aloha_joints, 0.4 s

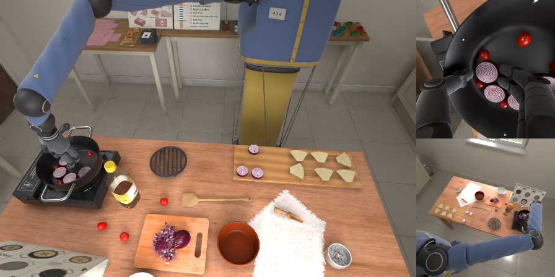R joints 101 61 -127 62 -71 3 16, 749 -876 145, -6 -24 -97, 23 94 -25, 54, tips 0 -38 177, 15 38 177, -15 39 178. Torso joints 903. Base. Camera 1222 -150 970, -63 -13 -77, -17 98 -3
[1.762, 1.063, -2.225, 1.081, -1.241, 0.054, 0.273, 0.36, 0.000, -0.038, 0.177, 0.015, 0.038, 0.177, -0.015, 0.039, 0.178, 0.903, 0.000, 0.000, 0.000]

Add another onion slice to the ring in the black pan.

[1.850, 1.101, -2.194, 1.171, -1.341, 0.016, 0.325, 0.36, 0.000, -0.038, 0.177, 0.015, 0.037, 0.177, -0.015, 0.038, 0.177, 0.904, 0.000, 0.000, 0.000]
